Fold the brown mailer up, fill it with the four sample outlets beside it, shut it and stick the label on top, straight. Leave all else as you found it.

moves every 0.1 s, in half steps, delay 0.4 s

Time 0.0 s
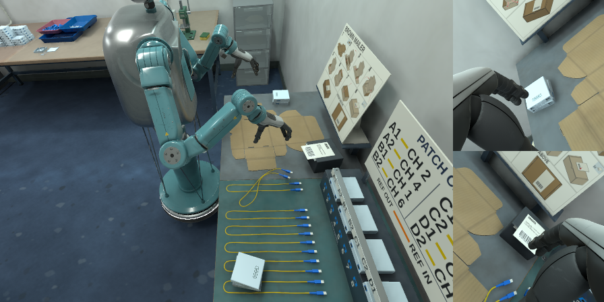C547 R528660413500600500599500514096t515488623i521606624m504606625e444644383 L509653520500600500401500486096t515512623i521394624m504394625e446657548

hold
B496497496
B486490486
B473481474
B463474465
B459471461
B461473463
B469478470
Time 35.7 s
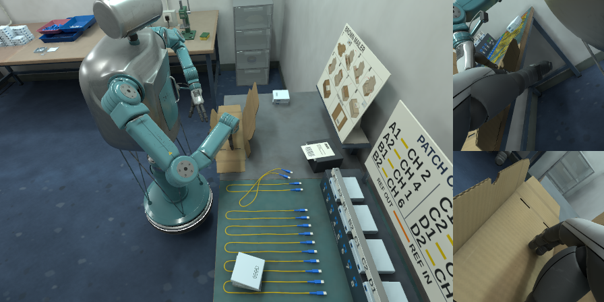C547 R490701456508600502506498600096t515489622i521606624m504608625e448654372 L448701505508598481465521591049t576432599i524372612m504364616e413636601

Rm501489503 Lt492507498
hold
hold
Rm501489502
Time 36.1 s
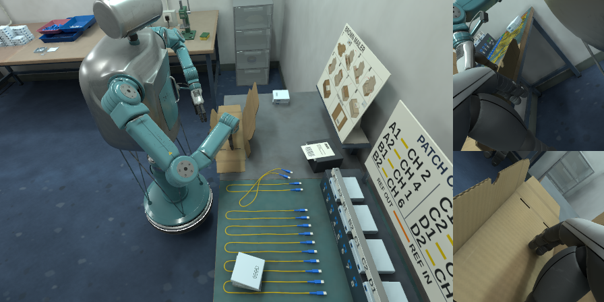C547 R490701456508600502506498600096t515489622i521606624m504608625e448654372 L447701505508598481465521591096t521509624i521394624m504393625e413636601

hold
hold
Rm501488502
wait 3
Rm501488501
hold
hold
Rt500504501
Rm501488502
hold
Rm501489502
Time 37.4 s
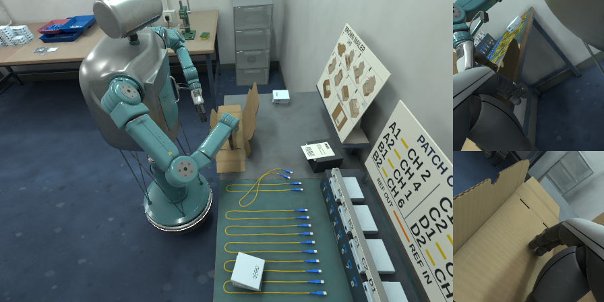C547 R490701456508600502506497600096t515488622i521606624m504606625e448654372 L448701505508598481465521591096t516512623i521394624m504393625e413636601

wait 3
Rm501490502 L501496508492496513500t499496501i500504501m500505500
L501492514483490525500t499490501i500509501m500511500
L505490519480486531500t500487501i500512501m500513500
L505490517478484531500t500488500i500512500m500513500
L503492515481486525500i500511500m500513500
L503494515484488521500t500496500i500511500m500511500
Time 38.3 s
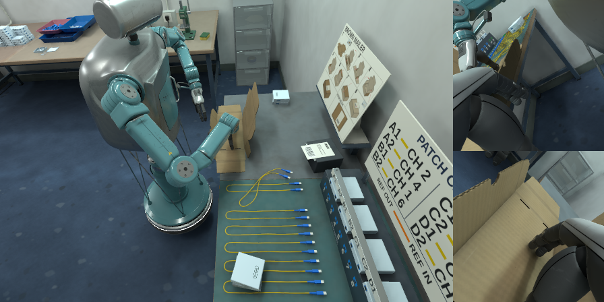C547 R490701456508600502506497600096t515488622i521606624m504606625e448654372 L447700506500597475460523589095t515509624i521399625m504398625e414632602

L501496514486490522500i500505500m500505500
L502494513486488524500t500499498i500504500m500503500
Rm501490503 L502494513484488523500t500497500
L501494514481488525500t500493500i500506500m500504500
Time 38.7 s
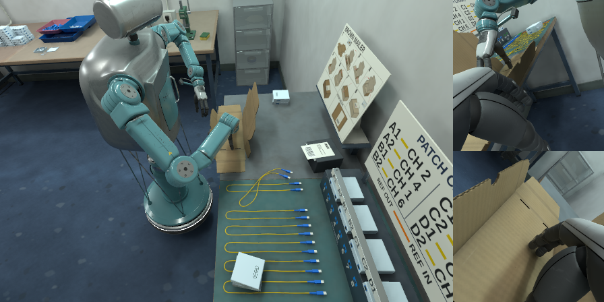C547 R490701456508600502506497600096t515488622i521606624m504606625e448654372 L447698509486592463449525582068t515496627i521412625m504413625e416627604

L503492517479486529500t500497500i500501500m500501500
Rm501491502 L503490517478486531500t500496500
L503490517479486529500t500491500i500504500m500502500
L503492517479484529500t500498500i500499500m500499500e484506499
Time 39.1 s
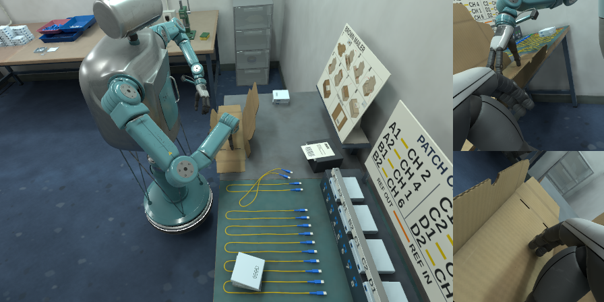C547 R490701456508600502506497600096t515488622i521606624m504606625e448654372 L447697511475584451438525574062t515494625i521417625m505417625e415624605

Rm501491501 L501494516478484531500e480512498
L499494516478486531500e480512498
Rm501492501 L501494518481486529500e478512498
L501494518481484529500e472518495
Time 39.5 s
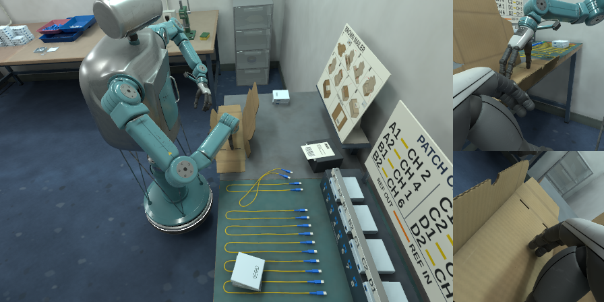C547 R490701456508600503506497600096t515489622i521606624m504606626e448654372 L447694515464566434424520562050t515486625i521421626m505419625e412624605

L499496516478484531500e467522494
L501498508479482527500e459532489
L500500498480478523500e450538483
L501506486480472519500e438548474
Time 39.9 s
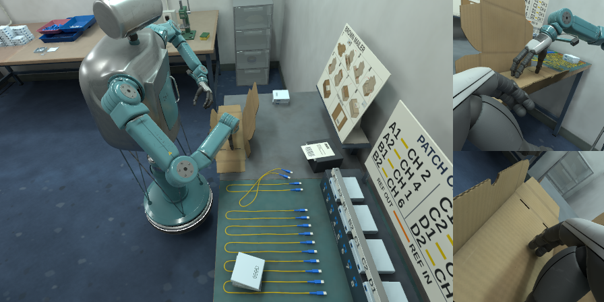C547 R490701456508600502506497600096t515488622i521606624m504606625e448654372 L447691518459547421414511551055t515488624i521418625m505417625e407627604

L501512474484468511500e425556464
L502516464487464506500e416562450
L503516460489464504500e410562435
L502514468491472503500e433548443
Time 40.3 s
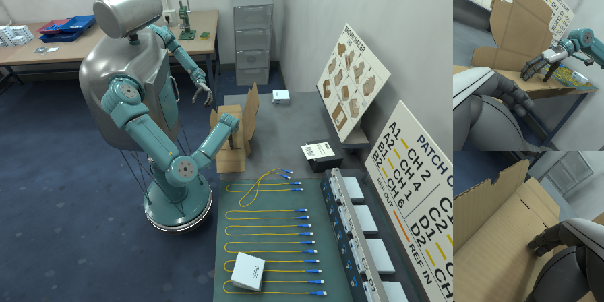C547 R490701456508600502506497600096t515488622i521606624m504606625e448654372 L447690518465529411407502538055t515488624i521418625m505417625e400632602

Le469522472
Rm501493502
Rt501504501
hold
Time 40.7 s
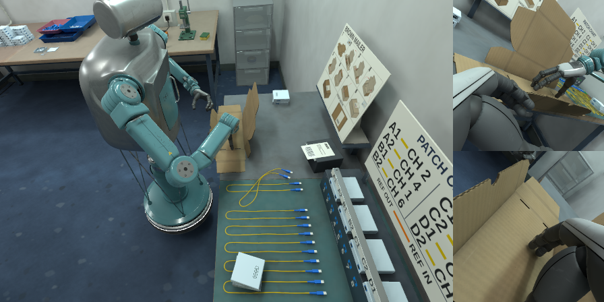C547 R490701456508600502506497600096t515489622i521606624m504606625e448654372 L448693510489518402401500511055t515488624i521418625m505417625e379647589

Rm501493501
L502500500
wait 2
L540500491t500496500i500504500m500504500e518524489
L576500483t500490500i500510500m500510500e538548480
L580502482t500488500i500512500m500512500e544548480
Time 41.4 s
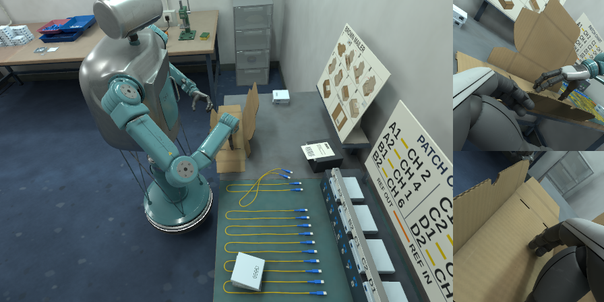C547 R490701456508600502506497600096t515488622i521606624m504606625e448654372 L449694510490517402401500510055t515488624i521418625m505417625e379647589

L562502481t500489500i500512500m500511500e537536484
L547500476t500495500i500505500m500504500
Rm501493502 L536500470t500497500i500503500m500504500
L525500464t500500499i500501500m500500501
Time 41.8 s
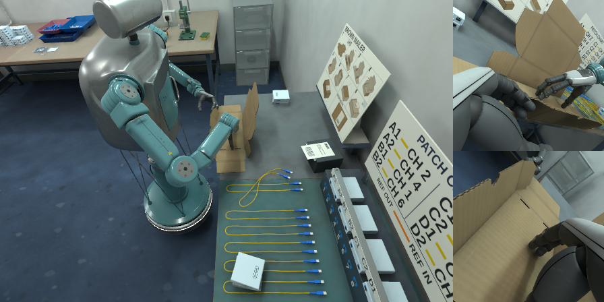C547 R490701456508600502506498600096t515489622i521606624m504606625e448654372 L458694507490517402401500511043t515483625i521425626m505424625e383652586

L516500458t501493499i500505499m500503500
L510500455t501484496i500510497m500505498
L508500457t502479494i500513496m500507497
L507500461t499503501i500494501m500500501
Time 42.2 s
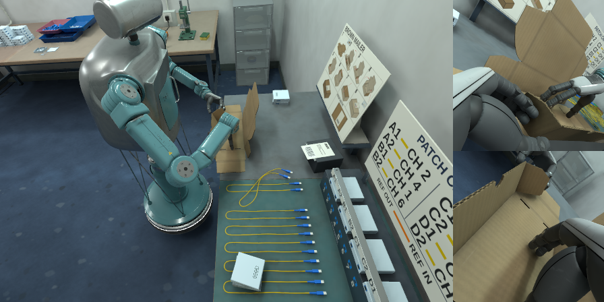C547 R490701456508600502506498600096t515489622i521606624m504606625e448654372 L468694502490517402401500511027t515475625i521434625m505432625e391659584

Rm501494502 L507500461t499509503i500489503
Rm501500501 L509500463t499513504i500486504
Rm501504501 L506502467t500508502i500491502
Rm501506501 L506502481i500498501
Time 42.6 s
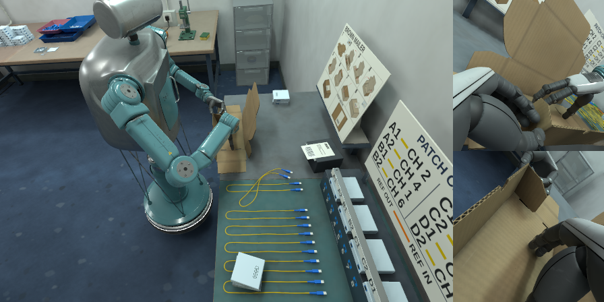C547 R490700456508600502506497600096t514489622i521606624m504603626e448654372 L470694493490517402401500510007t516463621i521444622m505438623e395662581

Rt502501500m501507500 L505500493i500503499m499499500
Rm501508500 L506500499t500498500
Rm501509500 Lt500496499i500503499
Rm501510500 Lt501495499
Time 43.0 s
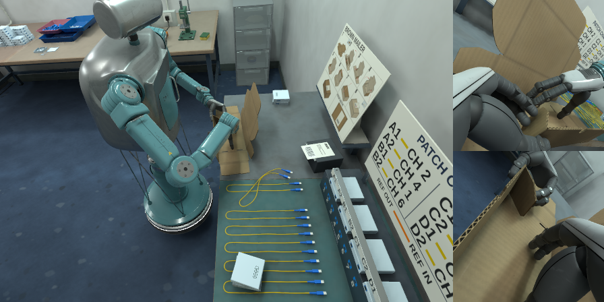C547 R490700456508600502506498600096t515491623i521606624m504599626e448654372 L471694486490517402401500510030t515477625i521429626m505434626e398665579

Rm501512499 Lt501494499
Rm501512499 Lt501493498m500500499
Rm501511499 Lt501493498
Lt501492498m501500499
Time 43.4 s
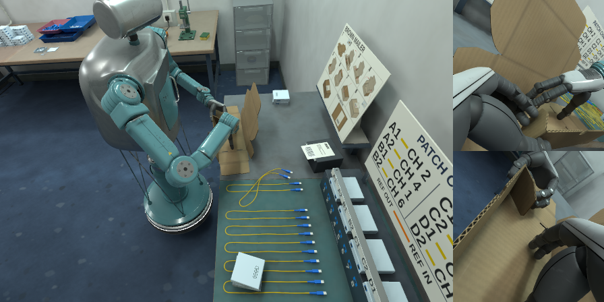C547 R490700456509600502506498600096t515492623i521606624m504600626e448653372 L472694486490517402401500510030t515478625i521433625m504433626e399666578

Lt500495499i500501500
Rt503500500m500501499 L504500501t500492499i500505499m500502500
Rm500499500 Lt501487497i500509497m500504499
Lt501483496i500511497m500505499
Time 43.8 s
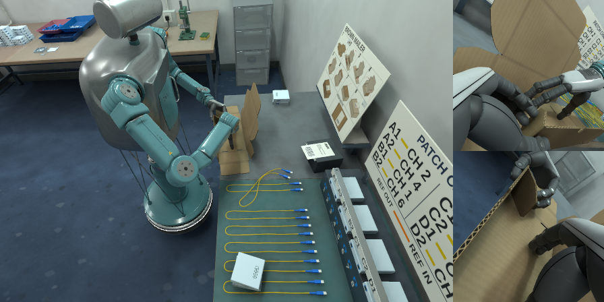C547 R490700456508600501506499600096t515492623i521606624m505610625e448653372 L472694486490517402401500510027t515475624i521433625m504433625e399666578

Rm500497501 Lt501488496i500506498m500503499
Rm500496501 Lt500493498i500502500m500501500
Rt503501500m500495501 L503502507t500499500i500499500
Rm500495501 L505504515t500503501i500498500m500499500
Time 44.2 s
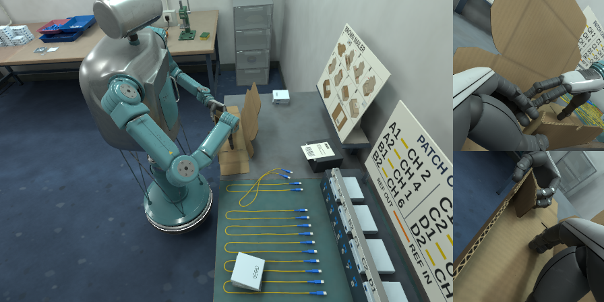C547 R490701456508600500506499600096t515491622i521606624m505612624e449653372 L472694486490517402401500510016t515469623i521440624m504436624e399666578

Rt504501500m500494501 L509506526t500503501i500498500m500498500
Rt504501501m500493502 L510504536t500503500i500497500m500497500
Rm500492502 L508502544t500501499i500497500m500496500
Rm501491502 L508500548t500501499i500496500m500496500e494484519
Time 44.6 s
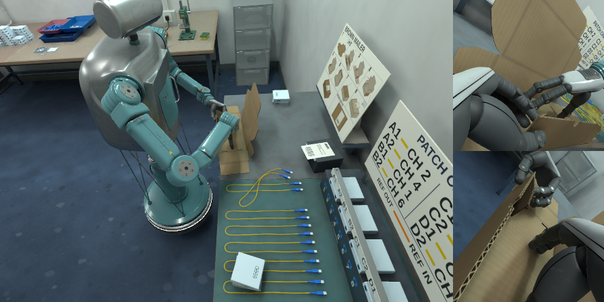C547 R490701456508600500506499600096t515491622i521606624m504611624e449653372 L472694487490517402401500510013t515468623i521441623m504437624e399666578

Rm501491502 L507500560t500509500i500489501m500490501e492478523
Rm501491502 L508498581t499515501i500483502m500485501e486476522
Rm501490502 L522496581500496500500t500514501i500485502m500487501e486488510
Rm501490502 L546498569500490500500i500490501
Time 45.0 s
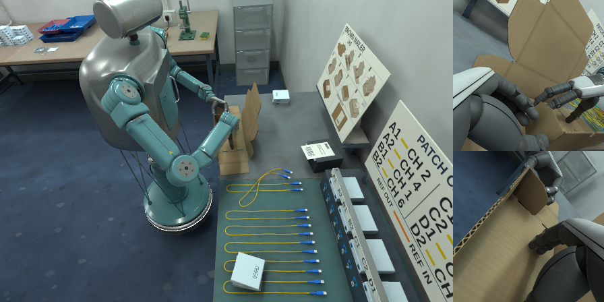C547 R490701457508600500506499600096t516490622i521606624m504610625e449654372 L474694495490517402401500510021t516472623i521437623m504434624e398664580

Rm501489501 L570498549500486500500t500504500
Rm501489501 L583498533500484500500
Rm501489502 L590500520500484500500i500499500
L593500513500486500500
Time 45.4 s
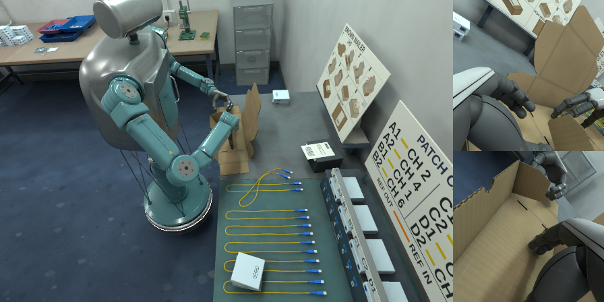C547 R490701457508600501506499600096t516490623i521606624m504609625e449654372 L479694512493518402400500507052t515487624i521420626m504419625e396661584

L596500507500490500500
Rt502502500 L597502501e583508480
L591504492502500500500
Rm500491502 L582504484502502500500
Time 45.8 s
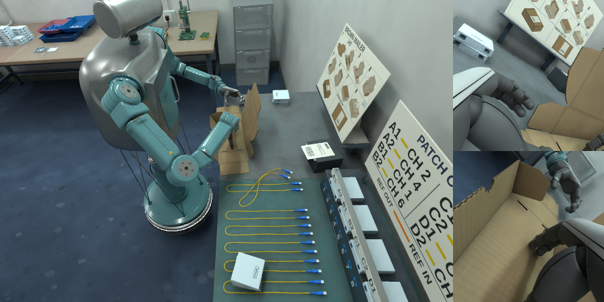C547 R490701457508600501506499600096t516490623i521606624m504606625e449654372 L496693517503517402400500497055t515488624i521418625m504418625e403663582

L557504466502504500500
L523502449502506500500
L502502456500506500500
L498502477
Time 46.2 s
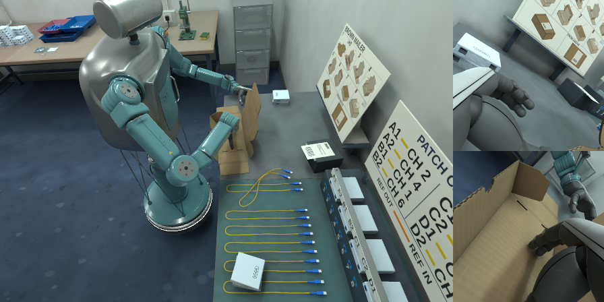C547 R490700457508600501506498600096t516490622i521606624m504606625e448653372 L516694517505517402400500495055t515488624i521418625m504418625e420666577

hold
hold
hold
hold
